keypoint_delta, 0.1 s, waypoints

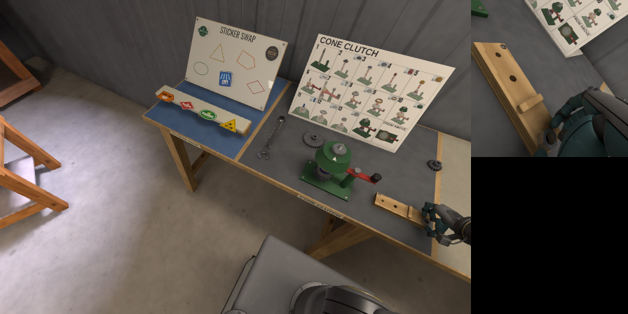R 560 622 181, 1 100 0, 27 0 96, 18, tips 14 18 91, 14 61 91, 5 37 62. Base. Camera 1459, 0 83 55, 100 0 0

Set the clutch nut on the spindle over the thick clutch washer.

R500500500501500505499500496t501505500i501495500m500500500 B500500500
